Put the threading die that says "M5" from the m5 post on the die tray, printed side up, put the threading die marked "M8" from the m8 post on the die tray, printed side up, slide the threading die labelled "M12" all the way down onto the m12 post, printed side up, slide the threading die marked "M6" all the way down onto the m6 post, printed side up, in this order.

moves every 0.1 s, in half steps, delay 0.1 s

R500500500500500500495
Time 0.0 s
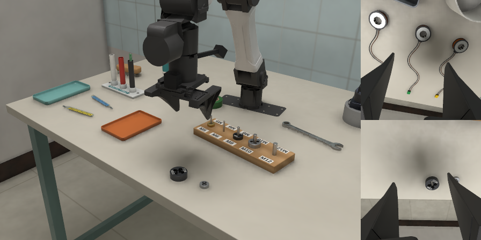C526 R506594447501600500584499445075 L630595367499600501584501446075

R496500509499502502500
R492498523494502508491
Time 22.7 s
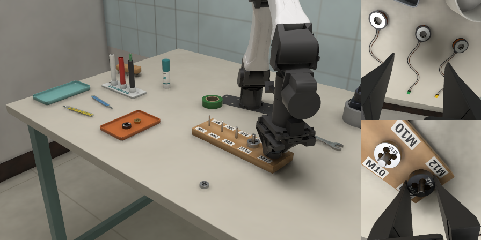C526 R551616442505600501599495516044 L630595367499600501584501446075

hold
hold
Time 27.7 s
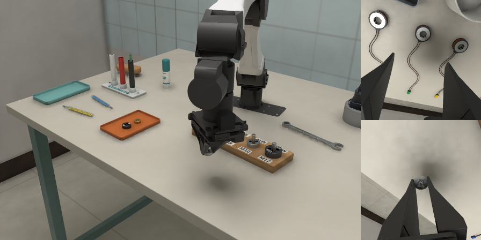C526 R514605430503600496596498528019 L630595367499600501584501446075

R542504650
R538508637492492502500
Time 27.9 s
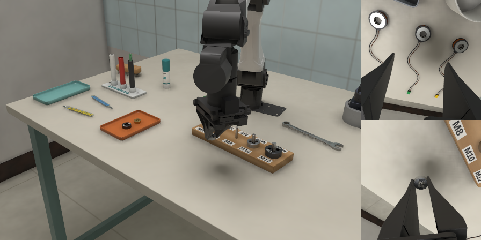C526 R517604442504600497595497530019 L630595367499600501584501446075

R534510619
R526514597490494503500
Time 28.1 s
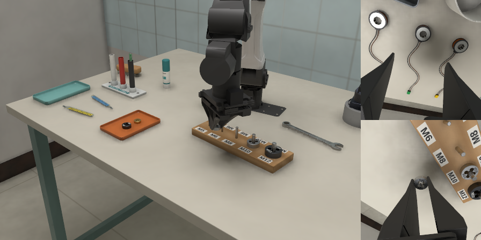C526 R520604453504600498595497531019 L630595367499600501584501446075

R520516575
R513518550494496502500
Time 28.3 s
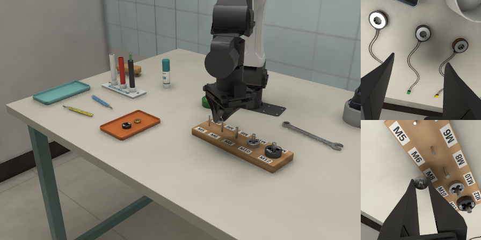C526 R523605462504600497595497532019 L630595367499600501584501446075

R506516531
R502512514
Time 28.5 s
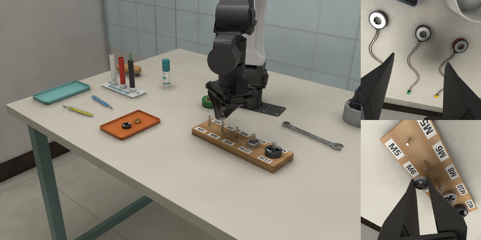C526 R524606467504600497595497533019 L630595367499600501584501446075

hold
hold
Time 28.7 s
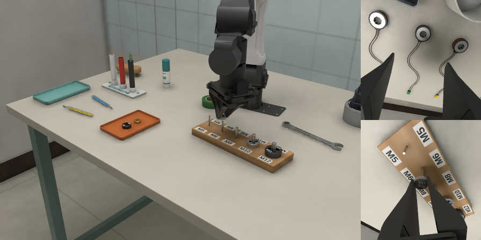C526 R525607469504600497594497533019 L630595367499600501584501446075

hold
R498500499
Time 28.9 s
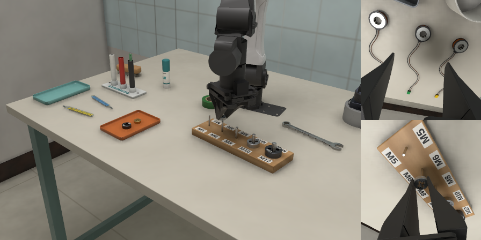C526 R525607469504600497594498533019 L630595367499600501584501446075

hold
R500500500
R505500503499500498500
R509498504500500494500
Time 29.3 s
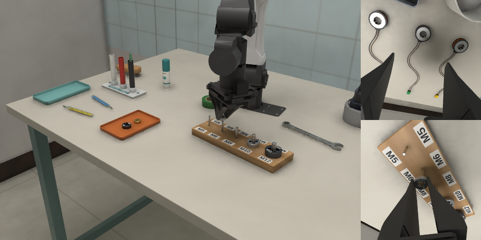C526 R525607469503600497594498533019 L630595367499600501584501446075

hold
hold
R507498502501500496500
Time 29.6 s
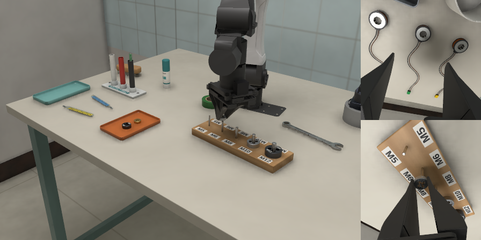C526 R525607469504600497594497533019 L630595367499600501584501446075

R505498503
hold
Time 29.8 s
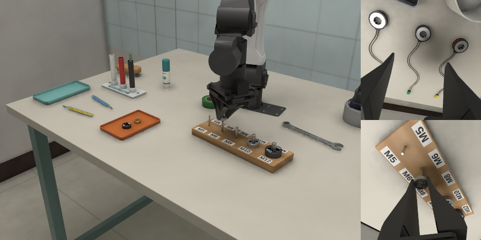C526 R526607469505600497594497533019 L630595367499600501584501446075

hold
R499498502501500502500
R494498502501500504500
hold
hold
R494496502
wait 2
R499508502506500498500
R501518504509500496500
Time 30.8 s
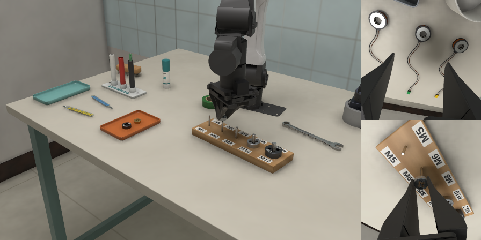C526 R525607469504600497594497533019 L630595367499600501584501446075

R502522506511500495500
R502524506513500494500
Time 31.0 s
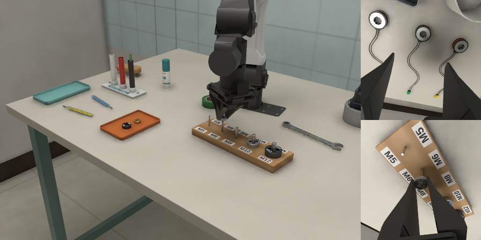C526 R525608469504600498594497533019 L630595367499600501584501446075

R501518504
hold
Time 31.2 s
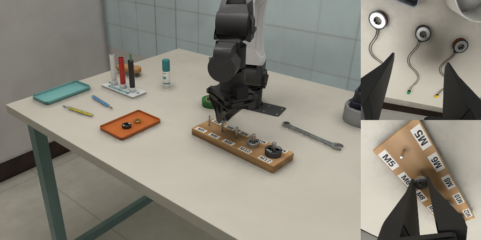C526 R525610469506600501594494533019 L630595367499600501584501446075

hold
hold
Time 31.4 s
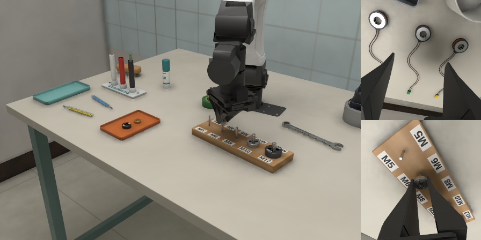C526 R526610469506600502594494533019 L630595367499600501584501446075

R499518498501500502500
R498532494499500504500
R499542496500500506500
R500552500
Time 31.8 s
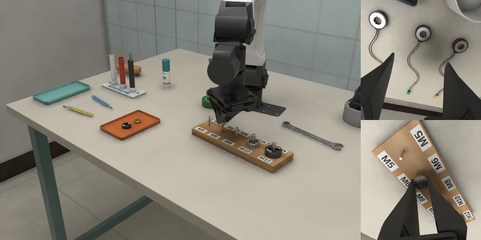C526 R526610469506600502594494533019 L630595367499600501584501446075

R501548504
R501540504501500504500
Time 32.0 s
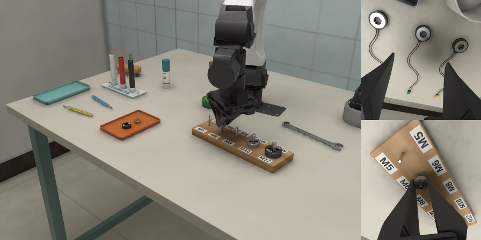C526 R526613469505600501594494533019 L630595367499600501584501446075

R501530504
hold
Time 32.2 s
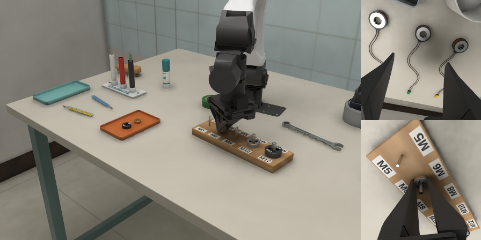C526 R526616469505600501594495534019 L630595367499600501584501446075

hold
R501516504502500501510
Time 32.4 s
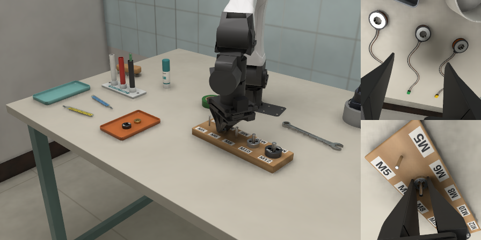C526 R526616469504600501594496534019 L630595367499600501584501446075

R502516506502500501505
hold
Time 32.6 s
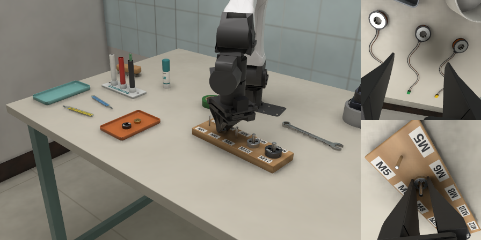C526 R526616469504600501594496534025 L630595367499600501584501446075

hold
hold
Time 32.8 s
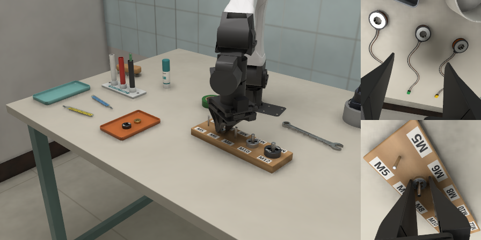C526 R526616469504600501594496534024 L630595367499600501584501446075

hold
R503488505
R504460507502500499511
R506440513504500499500
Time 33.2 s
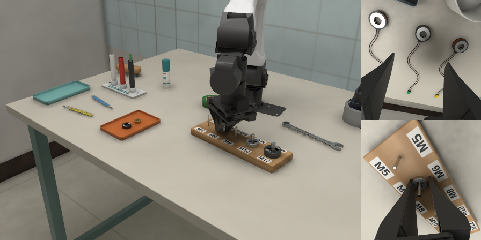C526 R526616469504600501594496534024 L630595367499600501584501446075

R506420515504500499516
R505400511502500499500
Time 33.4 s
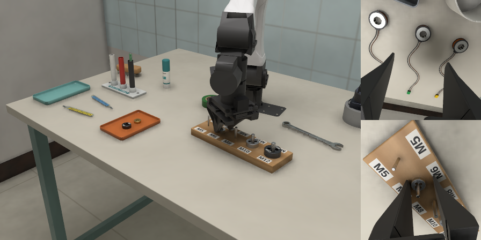C526 R526615470504600503594495534035 L630595367499600501584501446075

R505388511502500499515
R505384511502500499500
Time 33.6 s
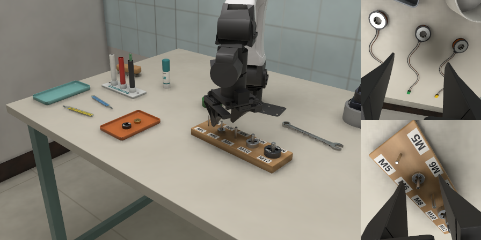C526 R526610470504600502594496534050 L630595367499600501584501446075

R504382509502500499510
R501388504498500501500
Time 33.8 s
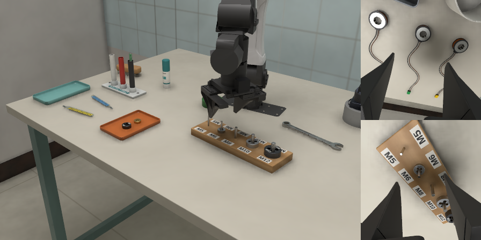C526 R526603470504600501594496534065 L630595367499600501584501446075

R500402500496500501500
R501426502
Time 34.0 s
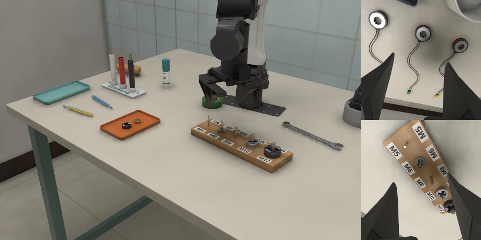C526 R526596469503600500594497534075 L630595367499600501584501446075

hold
hold
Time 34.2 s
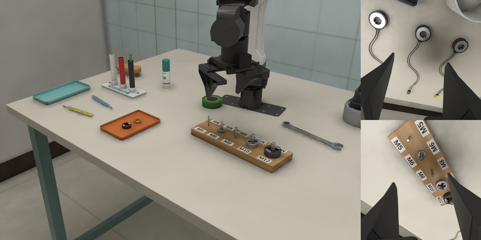C526 R525591468503600498594498534075 L630595367499600501584501446075

hold
hold
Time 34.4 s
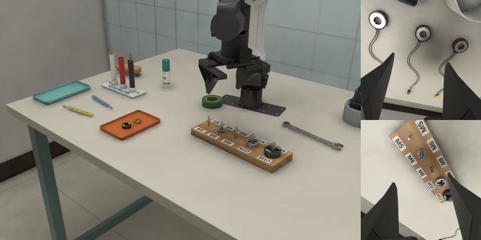C526 R525589468503600499594498534075 L630595367499600501584501446075

hold
hold
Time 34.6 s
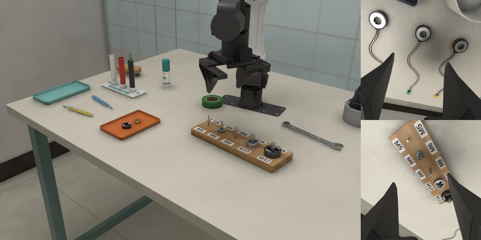C526 R526588469504600500594497534075 L630595367499600501584501446075

hold
hold
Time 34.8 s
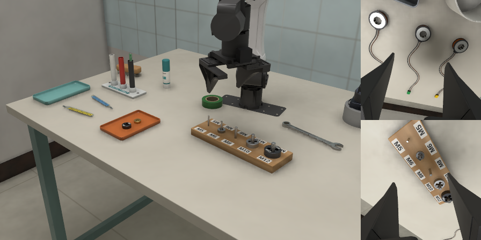C526 R526588469504600500594496534075 L630595367499600501584501446075

hold
hold
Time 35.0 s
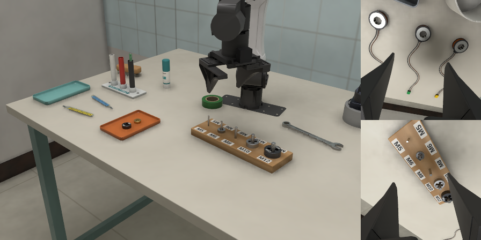C526 R526588469504600500594496534075 L630595367499600501584501446075

hold
hold
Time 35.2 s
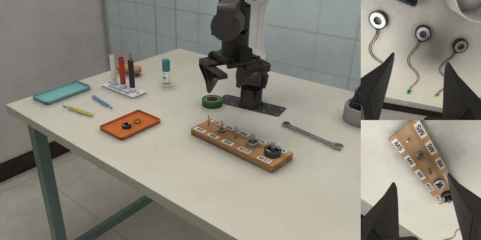C526 R526588469504600500594496534075 L630595367499600501584501446075

hold
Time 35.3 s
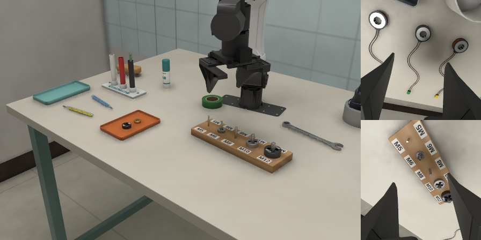C526 R526588469504600500594496534075 L630595367499600501584501446075

hold
hold
hold
hold
hold
hold
hold
hold
hold
hold
hold
hold
hold
hold
hold
hold
hold
hold
hold
hold
hold
hold
hold
hold
hold
hold
hold
hold
hold
hold
hold
hold
hold
hold
hold
hold
hold
hold
hold
hold
hold
hold
hold
hold
hold
hold
hold
hold
hold
hold
hold
hold
hold
hold
hold
hold
hold
hold
hold
R500490500
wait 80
done
